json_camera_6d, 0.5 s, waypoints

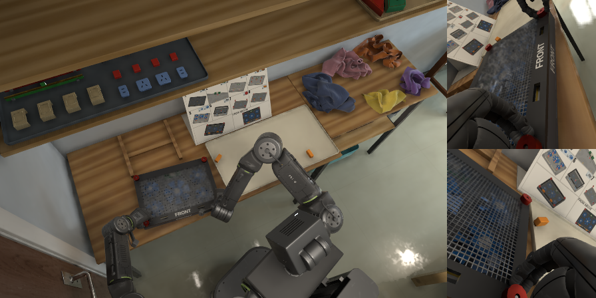R -25 223 1368, -4 47 88, 0 -88 47, 19, tips 13 23 104, 20 54 105, 5 56 106, -8 36 48, -18 35 44. L -318 303 1312, -4 47 88, -61 69 -40, 19, tips 13 -23 104, 20 -54 106, 5 -55 105, -9 -36 47, -18 -35 43. Base. Camera 1362, 4 -47 -88
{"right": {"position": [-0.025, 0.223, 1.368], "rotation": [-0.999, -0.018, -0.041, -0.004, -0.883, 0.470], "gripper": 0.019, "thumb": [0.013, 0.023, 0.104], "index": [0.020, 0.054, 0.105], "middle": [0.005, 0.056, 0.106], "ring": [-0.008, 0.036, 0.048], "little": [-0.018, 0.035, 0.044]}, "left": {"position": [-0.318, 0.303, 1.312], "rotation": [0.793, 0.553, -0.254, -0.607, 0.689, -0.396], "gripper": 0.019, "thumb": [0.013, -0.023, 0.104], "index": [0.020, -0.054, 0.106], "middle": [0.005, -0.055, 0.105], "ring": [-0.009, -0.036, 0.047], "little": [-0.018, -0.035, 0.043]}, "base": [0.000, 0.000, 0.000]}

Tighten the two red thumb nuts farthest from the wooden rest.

{"right": {"position": [-0.025, 0.222, 1.367], "rotation": [-0.998, 0.022, -0.060, -0.047, -0.883, 0.468], "gripper": 0.021, "thumb": [0.013, 0.021, 0.104], "index": [0.020, 0.055, 0.105], "middle": [0.005, 0.057, 0.106], "ring": [-0.008, 0.035, 0.048], "little": [-0.018, 0.034, 0.045]}, "left": {"position": [-0.318, 0.301, 1.310], "rotation": [0.819, 0.521, -0.240, -0.572, 0.709, -0.413], "gripper": 0.020, "thumb": [0.013, -0.021, 0.104], "index": [0.020, -0.055, 0.106], "middle": [0.005, -0.057, 0.105], "ring": [-0.009, -0.036, 0.047], "little": [-0.018, -0.035, 0.044]}, "base": [0.000, 0.000, 0.000]}
